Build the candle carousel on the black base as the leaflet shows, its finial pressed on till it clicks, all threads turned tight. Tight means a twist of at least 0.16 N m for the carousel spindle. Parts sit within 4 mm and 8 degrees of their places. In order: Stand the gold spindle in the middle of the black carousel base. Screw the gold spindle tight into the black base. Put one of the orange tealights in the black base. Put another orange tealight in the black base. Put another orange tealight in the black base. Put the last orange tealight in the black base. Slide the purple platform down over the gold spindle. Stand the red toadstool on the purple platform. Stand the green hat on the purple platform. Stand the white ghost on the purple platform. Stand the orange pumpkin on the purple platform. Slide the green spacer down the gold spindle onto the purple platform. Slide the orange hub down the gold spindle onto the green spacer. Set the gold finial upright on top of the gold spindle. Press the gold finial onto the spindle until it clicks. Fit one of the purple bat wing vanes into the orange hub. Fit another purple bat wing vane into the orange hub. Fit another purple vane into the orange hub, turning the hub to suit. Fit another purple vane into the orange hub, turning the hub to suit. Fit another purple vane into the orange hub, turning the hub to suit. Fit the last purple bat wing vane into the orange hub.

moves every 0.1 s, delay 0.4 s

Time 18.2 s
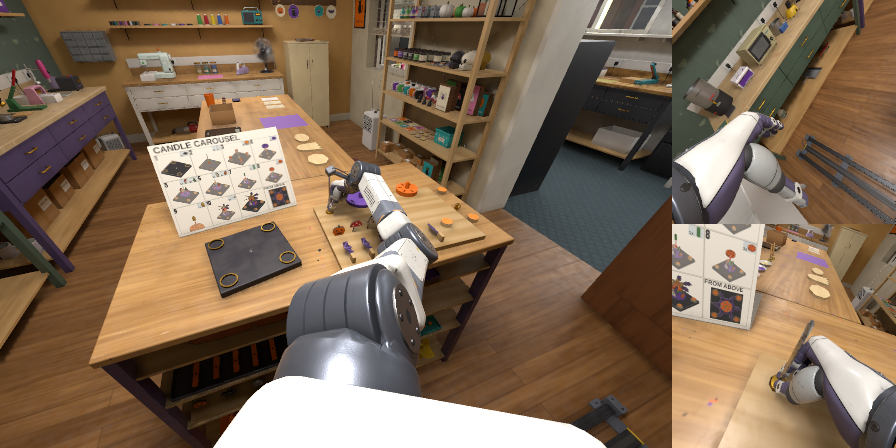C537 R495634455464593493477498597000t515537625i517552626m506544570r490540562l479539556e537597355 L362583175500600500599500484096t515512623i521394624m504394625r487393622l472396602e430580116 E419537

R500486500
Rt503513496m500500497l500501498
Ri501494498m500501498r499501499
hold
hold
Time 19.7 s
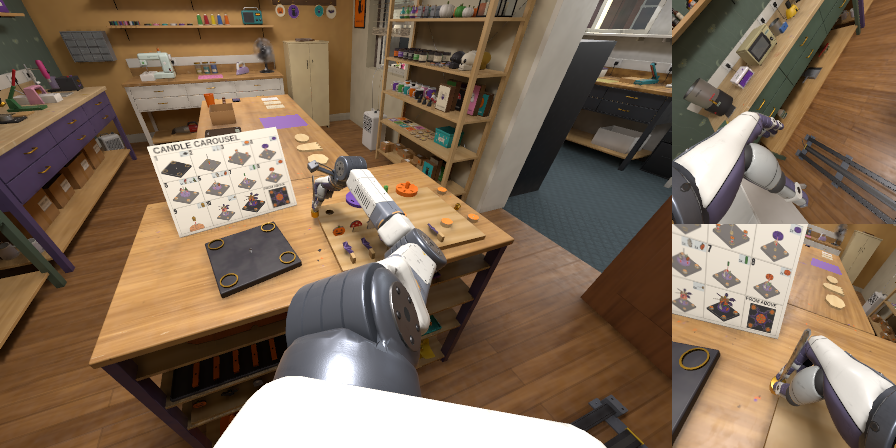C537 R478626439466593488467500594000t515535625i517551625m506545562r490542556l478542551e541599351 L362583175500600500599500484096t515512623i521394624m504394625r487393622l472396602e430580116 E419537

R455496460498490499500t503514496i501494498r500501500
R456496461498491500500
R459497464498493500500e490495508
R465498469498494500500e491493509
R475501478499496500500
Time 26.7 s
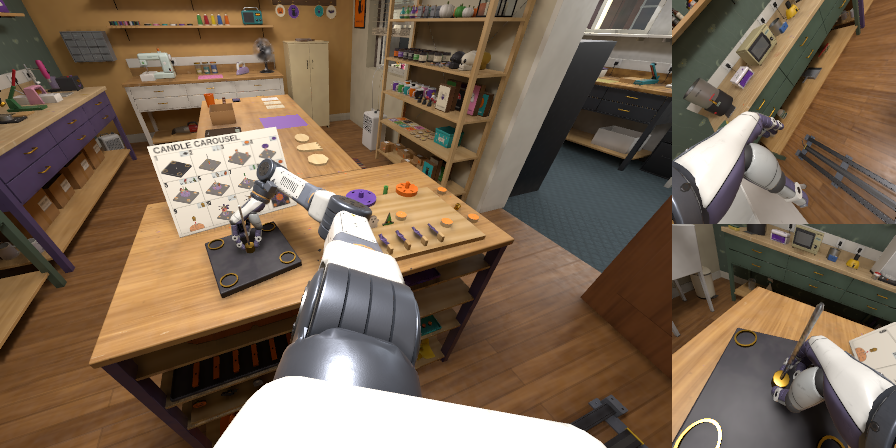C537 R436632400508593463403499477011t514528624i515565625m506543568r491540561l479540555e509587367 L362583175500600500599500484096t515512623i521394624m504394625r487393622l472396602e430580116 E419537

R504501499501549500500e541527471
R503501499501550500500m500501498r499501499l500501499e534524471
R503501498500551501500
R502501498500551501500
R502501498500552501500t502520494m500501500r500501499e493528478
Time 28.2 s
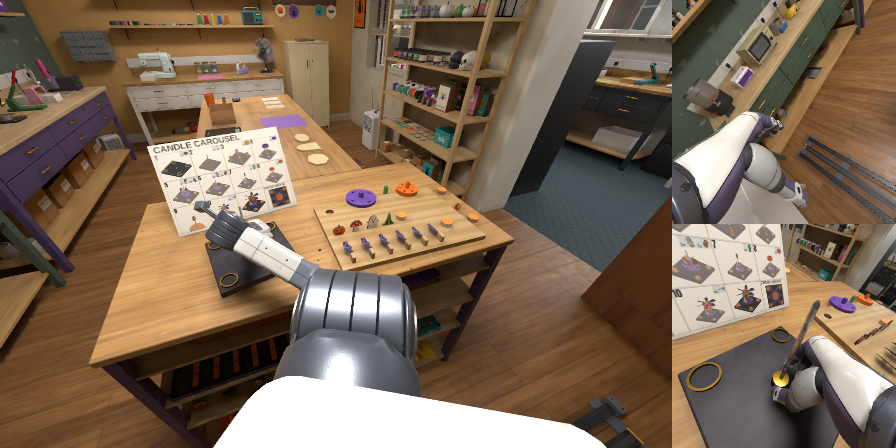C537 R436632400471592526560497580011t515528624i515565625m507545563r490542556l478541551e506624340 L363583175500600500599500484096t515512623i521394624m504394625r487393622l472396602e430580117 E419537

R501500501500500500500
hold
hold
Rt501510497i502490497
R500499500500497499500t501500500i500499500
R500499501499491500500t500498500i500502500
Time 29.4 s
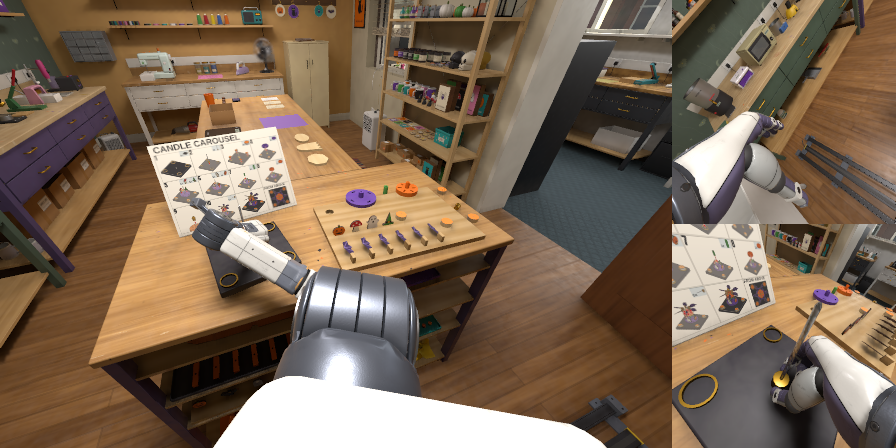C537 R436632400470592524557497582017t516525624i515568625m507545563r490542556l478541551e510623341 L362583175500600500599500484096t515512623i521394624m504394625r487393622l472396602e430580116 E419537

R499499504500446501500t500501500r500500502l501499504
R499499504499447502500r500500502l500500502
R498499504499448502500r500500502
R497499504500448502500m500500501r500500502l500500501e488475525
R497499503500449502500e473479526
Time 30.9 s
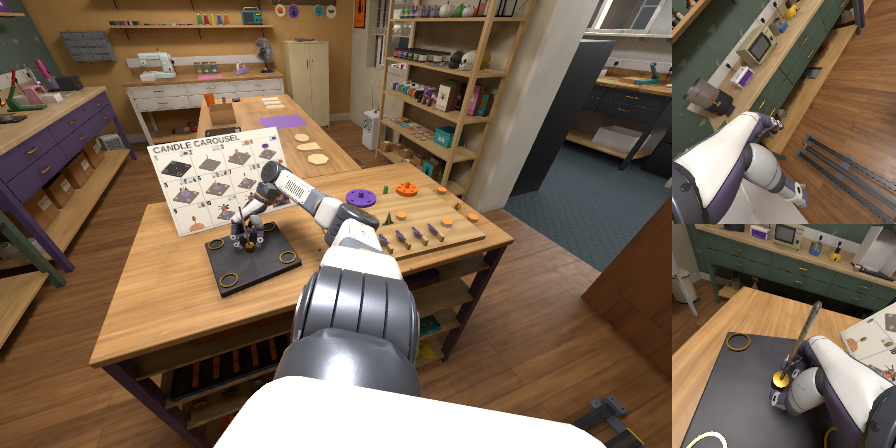C537 R435632400509592462404498471021t515522624i515572625m507544574r490540565l479539560e502588367 L362583175500600500599500484096t515512623i521394624m504394625r487393622l472396602e430580117 E419537

hold
Rt500501500i500499500
Rt500505500i500495500
hold
Rt500505500i500495500
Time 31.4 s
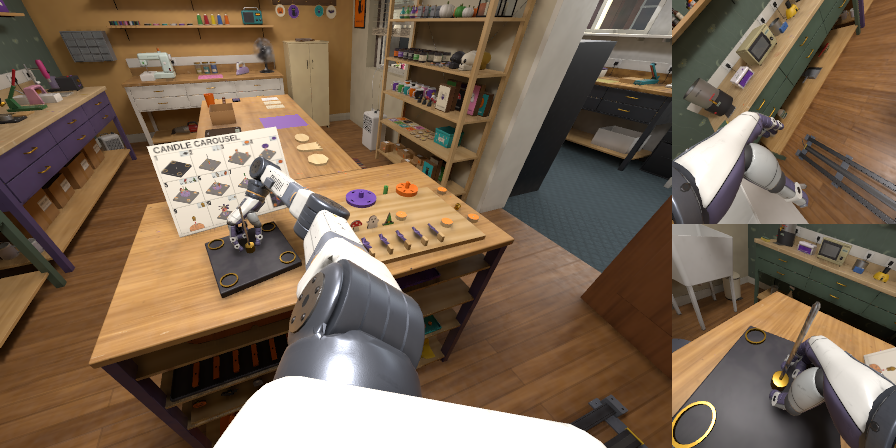C537 R435632400518592465414497449021t515522624i515572625m507544574r490540565l479539560e492585367 L362583175500600500599500484096t515512623i521394624m504394625r487393622l472396602e430580117 E419537

Rt500504500i500495500
Rt500499500i500495500
Ri500497500
Rt500509498i501493498m500500499l500500499
Rt501517495i502486495m500500497r500500498l500500497
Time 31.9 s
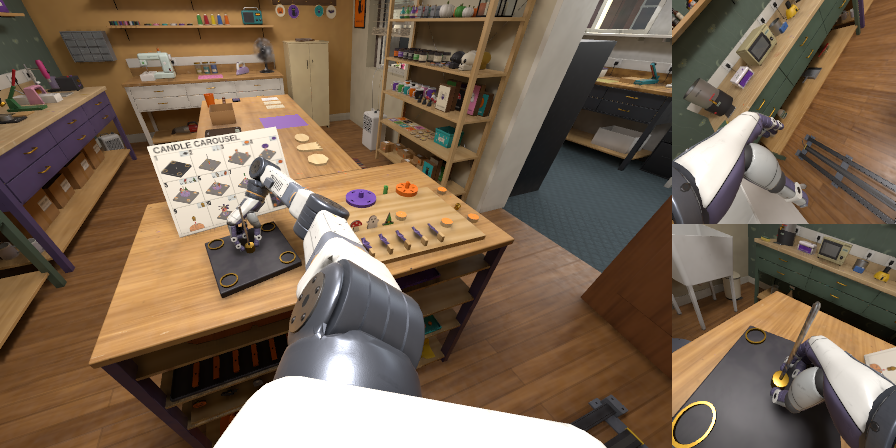C537 R435632400518592465414498450014t515526625i515567625m507544574r490540565l479539560e492585367 L362583175500600500599500484096t515512623i521394624m504394625r487393622l472396602e430580116 E419537

Rt502522493i503481493r500500497l501500497
Rt502520494m500500497
R500500500500505500500m500500497r500500497l501501497
R501500500501513500500m500500497r500500497
R501500500501521500500m500500497
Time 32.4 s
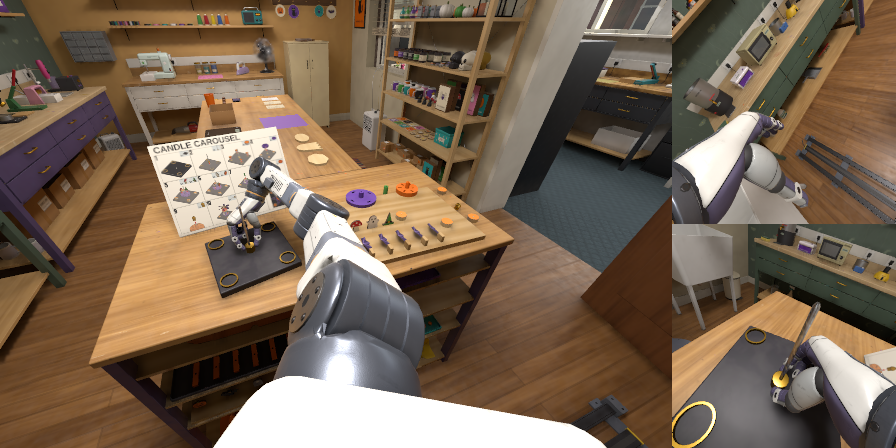C537 R435632400518592465414498450011t515527624i515565625m507544572r490540564l478539558e492585367 L362583175500600500599500484096t515512623i521394624m504394625r487393622l472396602e430580116 E419537

R501500500500525500500m500500497r500500497l500500498e542514495
R501500500499528501500e538523489
R502500501500531501500t502520494m500500497r500501497l500500498
R502501500500537500500e545526480
R503501500500543500500m500500497l500501499
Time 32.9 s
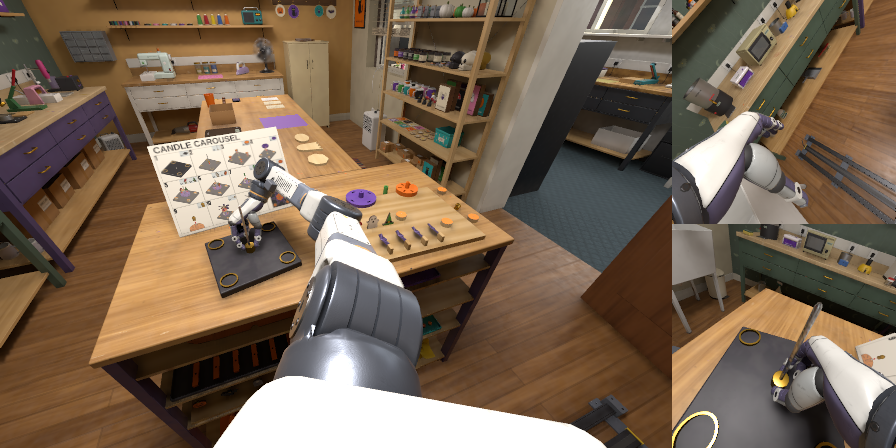C537 R435632400511592463405498468011t515528624i515564625m507544568r490540560l479540554e506588367 L362583175500600500599500484096t515512623i521394624m504394625r487393622l472396602e430580116 E419537

R504501499500548501500m500501498r499501499l500501499
R504501499501550501500
R503501498501550501500e528522472
R502501497500549501500r500502499l500501499
R502501497500550501500
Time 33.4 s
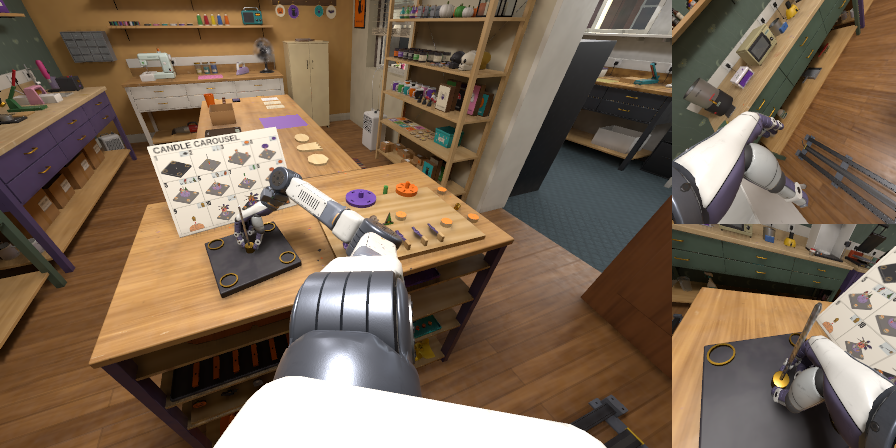C537 R436632401486592464405498531011t515528624i515564625m507544564r490541557l479541552e527601356 L362583175500600500599500484096t515512623i521394624m504394625r487393622l472396602e430580116 E419537

R501501497500553500500
R501500497500554500500
R500500497500554501500
R499500497500553501500
R499500497500551500500
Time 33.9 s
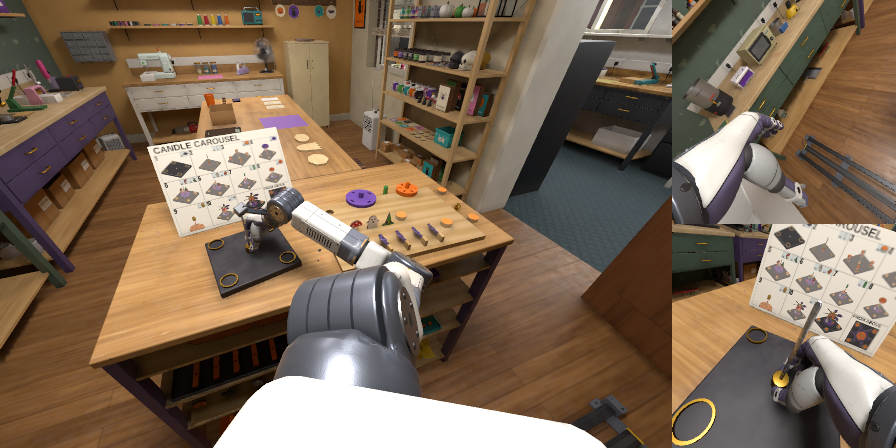C537 R436632400463592489464496593011t515528624i515565625m507545563r490543556l478542551e533614344 L362583175500600500599500484096t515512623i521394624m504394625r487393622l472396602e430580116 E419537

R499500498500543499500
R499500498500532499500
R499499499500519499500
hold
hold
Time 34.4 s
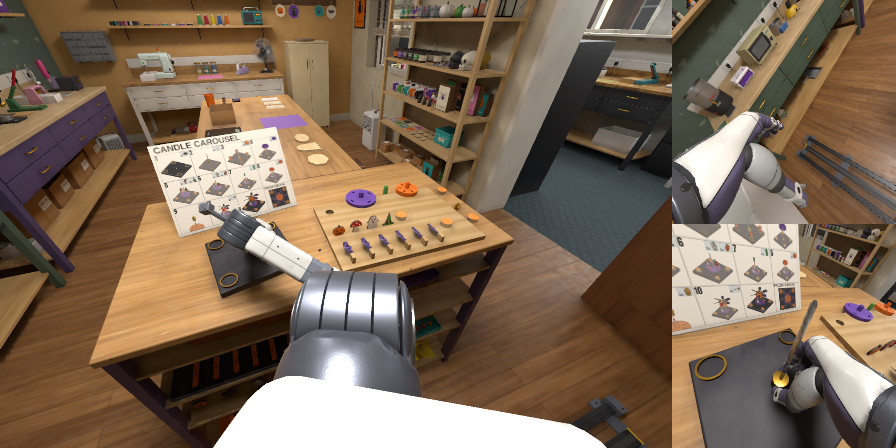C537 R436632400467591523552497586011t515528624i515564625m507545563r490543556l478542551e508624340 L362583175500600500599500484096t515512623i521394624m504394625r487393622l472396602e430580116 E419537

hold
Rt504520494
Rt503514496i502487496
Rt501504499i501496499
R500500500500498500500t500499500i500501500
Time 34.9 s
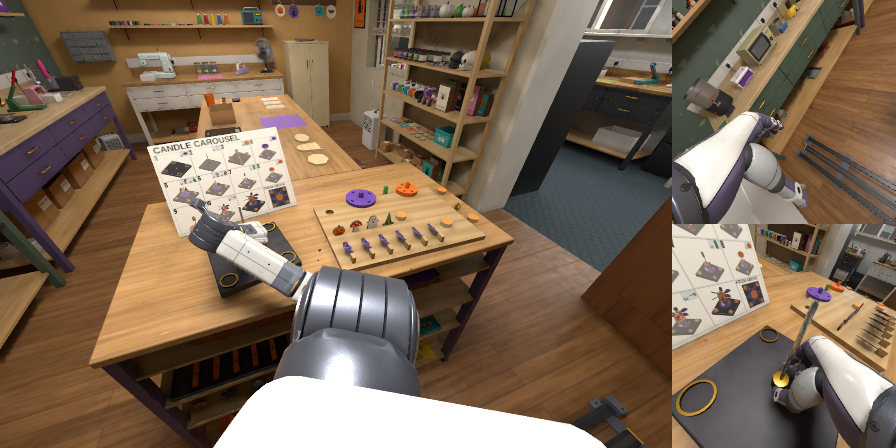C537 R436632400474592530570496572011t514528624i515564625m507545563r490543556l478542551e502624339 L362583175500600500599500484096t515512623i521394624m504394625r487393622l472396602e430580116 E419537

R500500500499491500500t500497500i500503500e512498504
R501500501498481499500t500495500i500505500m500500501
R502501502498468499500t500494500i500506500m500499505r500499502l500499501
R502501503498458500500t500496500m500498507r500498506l501498505
R502500503498451500500t500499500i500502500m499499507r500499505l500498504e554485505
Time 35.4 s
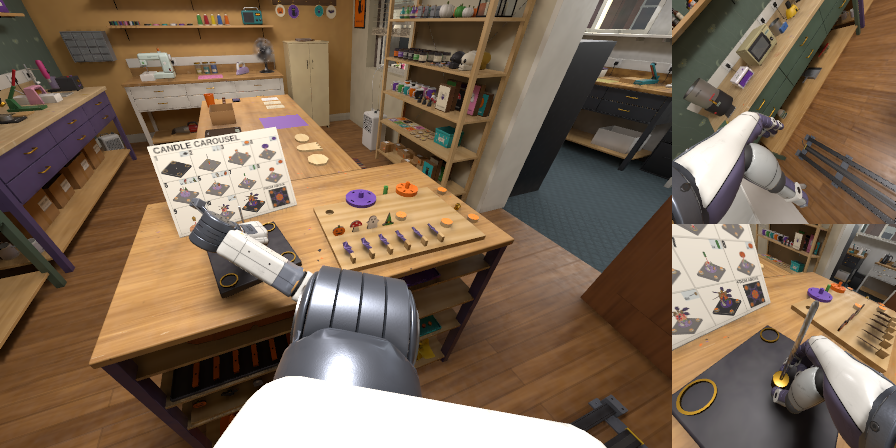C537 R436632400472592528566497575015t515526624i515567625m507545563r490543556l478542551e503624340 L362583175500600500599500484096t515512623i521394624m504394625r487393622l472396602e430580116 E419537

R501500503498447500500m499500506r500499503l501498506
R500500504499445500500r500498503
R499500504500446501500r500498504l501500504
R498499504500448502500m500500502r500499503l500500502
R498499503499449502500r500500502
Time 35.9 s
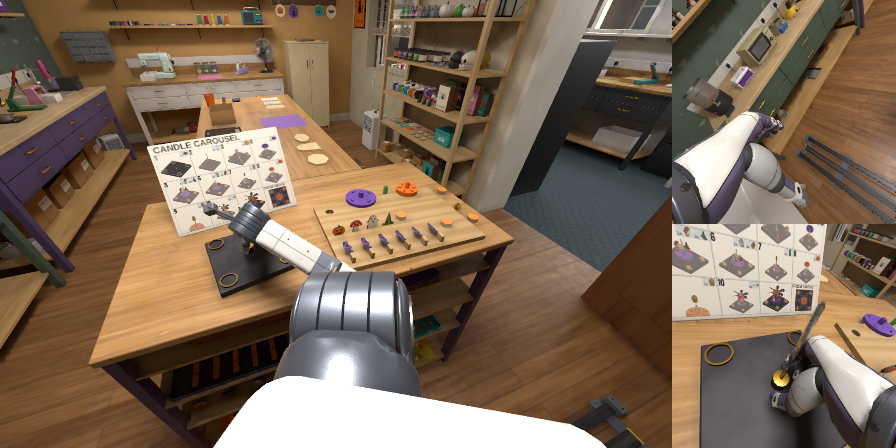C537 R436633400463593500499500600021t515521624i515572625m506543571r490541561l478540555e526618343 L362583175500600500599500484096t515512623i521394624m504394625r487393622l472396602e430580117 E419537

R498499504499449502500r500501501e487475525
R497500503499449502500r500501501e472478526
R496500502499450502500
R496499501500452501500
R497499501500458501500
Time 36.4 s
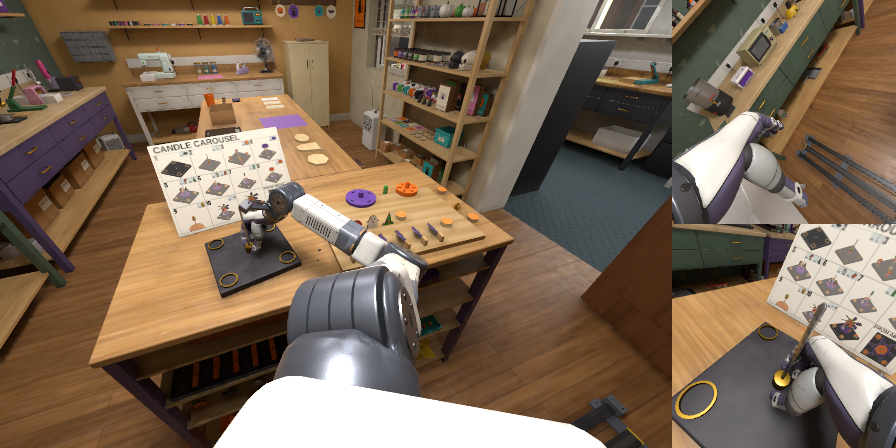C537 R436633400478593470420500560021t515521624i515573625m506543574r490539565l478539559e531603353 L362583175500600500599500484096t515512623i521394624m504394625r487393622l472396602e430580117 E419537

R498498500500466501500
R499500500500470501500e460480512
R499500500500473501500
R499499501500476500500
R498500499500480500500
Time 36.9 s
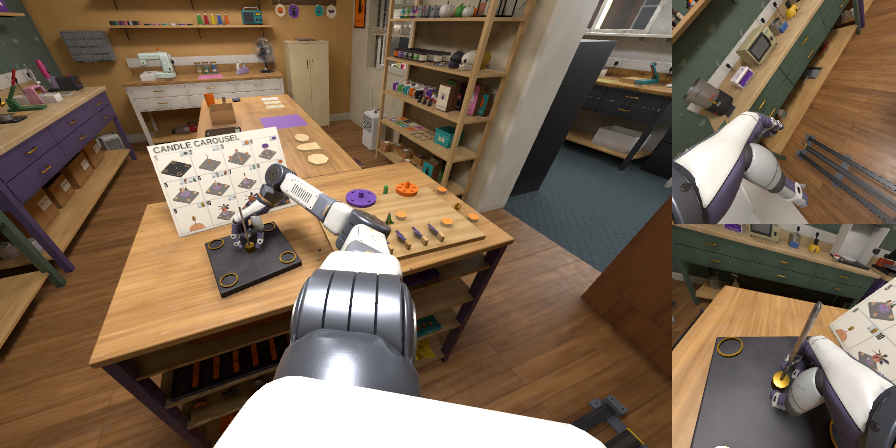C537 R435632400504592461401498486021t515521624i515573625m506543574r490540566l478539559e510592365 L362583175500600500599500484096t515512623i521394624m504394625r487393622l472396602e430580116 E419537

R499499499500487500500
hold
hold
hold
hold
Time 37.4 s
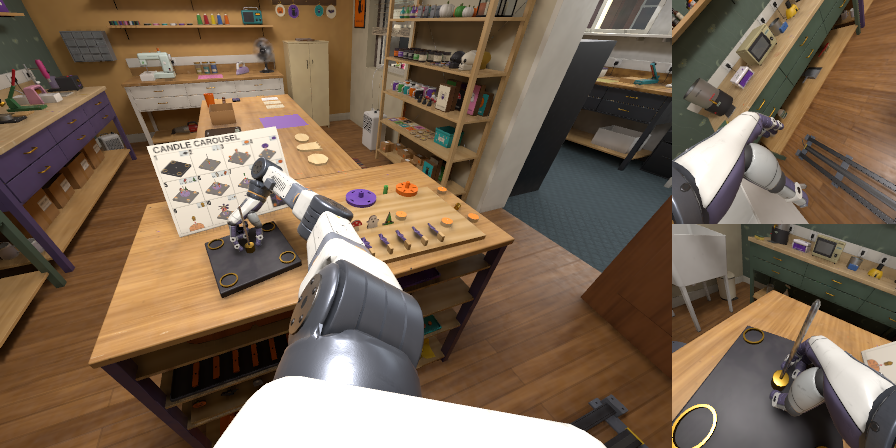C537 R436632400518592465414497450021t515521624i515573625m506543574r490540566l478539559e492586367 L363582175500600500599500484096t515512623i521394624m504394625r487393622l472396602e430580117 E419537

Rt501505500i500496500
hold
Rt500504500i500496500
Rt500503500i500496500
Rt500504500i500496500
Rt500499500i500496500
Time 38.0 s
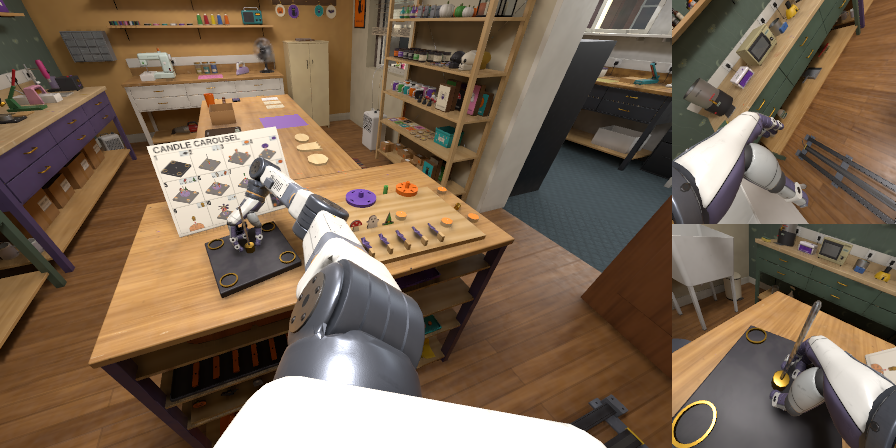C537 R436632400518592465414498449018t515524624i515571625m506543574r490540566l478539559e492586367 L362582175500600500599500484096t515512623i521394624m504394625r487393622l472396602e430580116 E419537

Ri500495500
Rt500506499i500495499m500500499
Rt501514497i501488497m500500497r500500498l501501498
Rt502521494i503482493r500500497
R500501501500505500500m500500497l501500497
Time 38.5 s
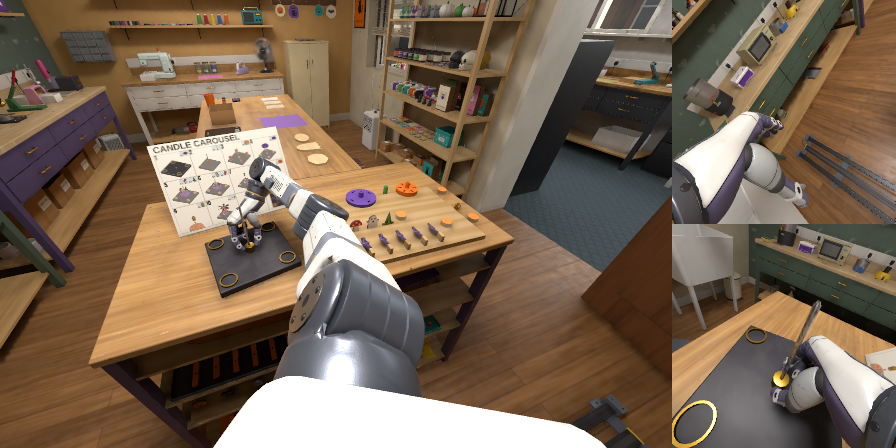C537 R435632400518592465414497449014t515525624i515566626m506543574r490540566l478539559e492586367 L362582175500600500599500484096t515512623i521394624m504394625r487393622l472396602e430580117 E419537

R501501501500514500500t501521494i503480493m500500497r500500497l500500498
R501500500500521500500i502481494m500500497r500500497l500500498
R502500500500526500500m500500497r500500497l500500498e544514495
R501501500500528501500m500500497r500500497l501501498e541522489
R502501501500531501500
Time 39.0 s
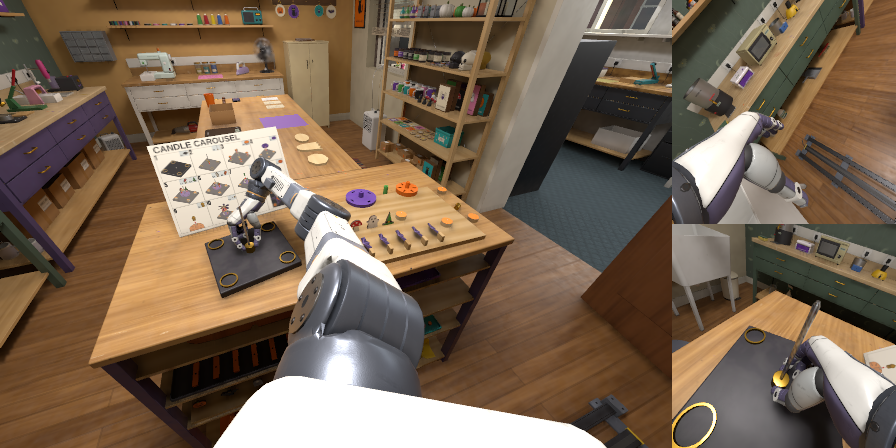C537 R436632400515592464410498457011t516528624i516564625m506543570r490540562l479539556e496587367 L362583175500600500599500484096t515512623i521394624m504394625r487393622l472396602e430580117 E419537

R502501500500537500500t503521494m500500497r500501497l500501498e544527481
R503501500501543500500
R503501500501548501500
R503502499500550501500m500501498r499501499l500501498
R503502498500551501500e527523471
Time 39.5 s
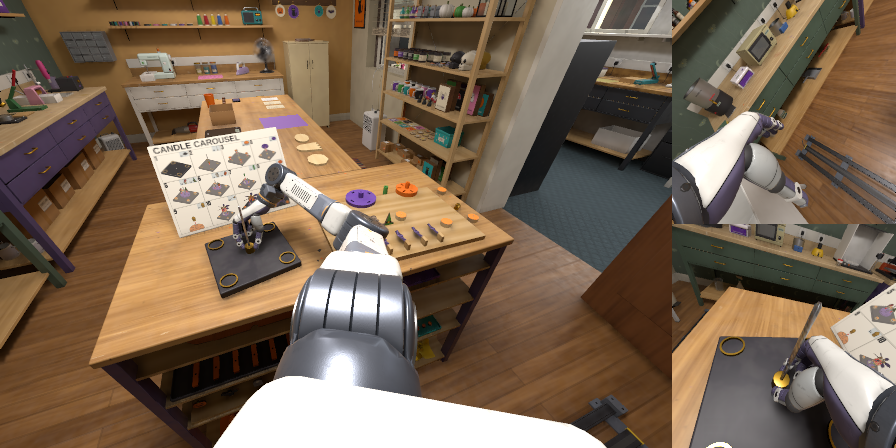C537 R436632400495592461400498508011t514528624i515564625m506543566r490540558l479541553e518596362 L362583175500600500599500484096t515512623i521394624m504394625r487393622l472396602e430580117 E419537

R502502498500551500500
R502502498500552500500m500501499r500502499e498529475
R502502497500553501500
R501501497500554501500
R500501497500554500500
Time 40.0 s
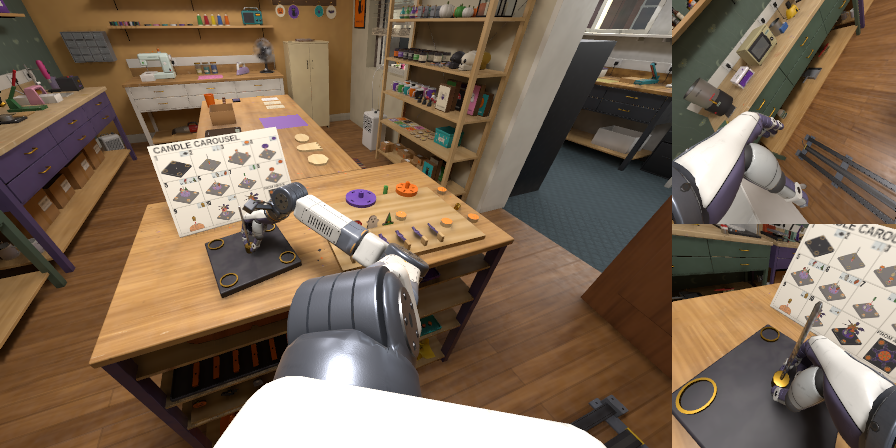C537 R436632400467592480441497581011t516528624i515565625m506544563r490541557l478542551e535609348 L362583175500600500599500484096t515512623i521394624m504394625r487393622l472396602e430580117 E419537

R500501498500553500500
R499501498501551499500t500520493e443512498
R499500498500542499500
R499500499500531499500
R500500500500518499500
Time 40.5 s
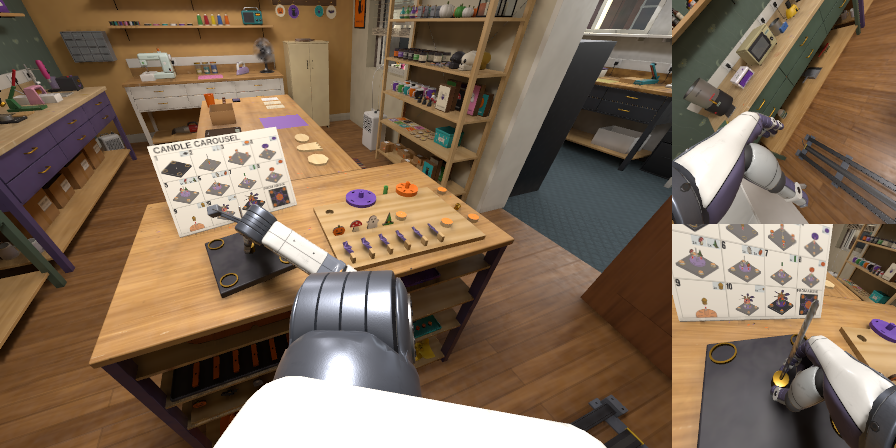C537 R436632400463592515530497595012t516528625i515564625m506545562r490543556l478542551e518623339 L362583175500600500599500484096t515512623i521394624m504394625r487393622l472396602e430580117 E419537

hold
hold
R501500500500500500500
hold
hold
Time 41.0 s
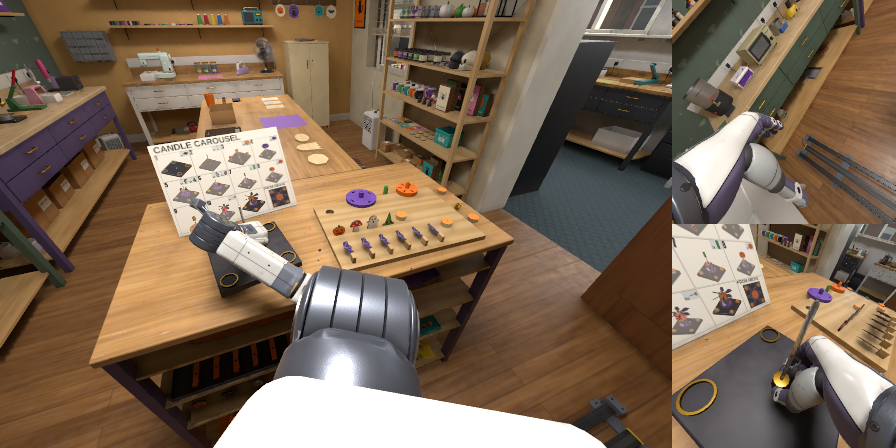C537 R436632400474592531570496571012t515528624i515564625m506545562r490543556l478542551e501625339 L363583175500600500599500484096t515512623i521394624m504394625r487393622l472396602e430580117 E419537

Rt501514496i502488496
R500500500499497500500t500503499i500497499
R500500500499491500500t500498500i500502500
R501500501498482499500t500496500i500503500
R502500502498469499500t500494500i500506500m500500501r500499501l500500501e538495505
R502500503498458500500t500494500i500506500m500499505r500498504l500498504
R501500503498451500500t500497500m500498507r500499503l501497504
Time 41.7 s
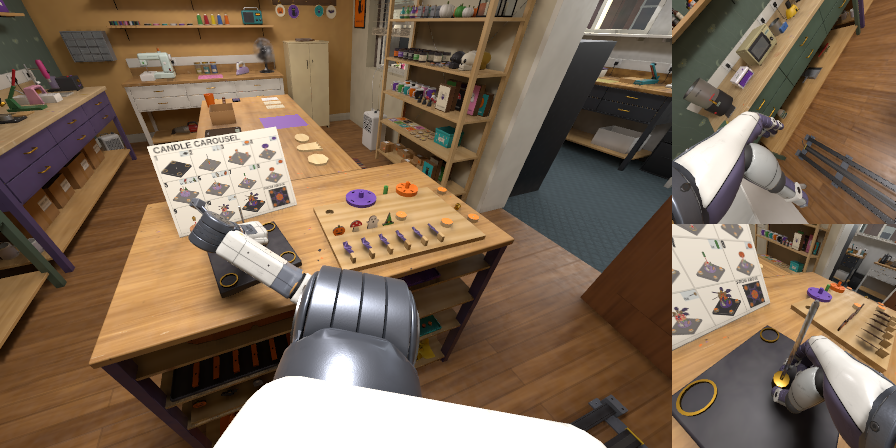C537 R436632400473592529567496574014t515527624i515566625m506545562r490543556l478542551e502625338 L362583175500600500599500484096t515512623i521394624m504394625r487393622l472396602e430580116 E419537

R501500503498447500500m500498508r500499506l500499504e551479509
R500500503499446500500t500501500m500500506l500500502
R499499503500445501500i500499500m500500504l500500502
R498499504500446502500i500499500r500500502
R498499504499448502500m500500502r500500502l500500502e504471523
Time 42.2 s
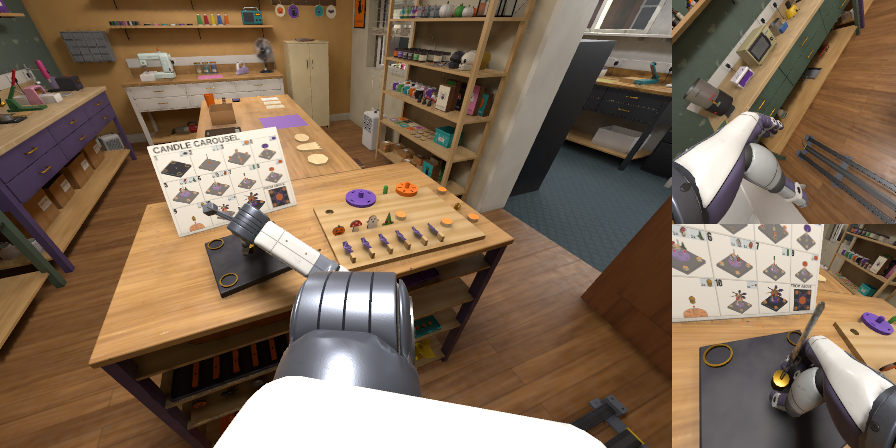C537 R436633400463593501501499600022t515521624i515573626m506543569r490541560l478539555e524620342 L362583175500600500599500484096t515512623i521394624m504394625r487393622l472396602e430580116 E419537

R497499504499449502500r500500502e488475525
R496499503499449502500l501500502e474476528
R496499502500449502500r500499501e464475529
R496499501500450502500
R497499501500455502500l500500501
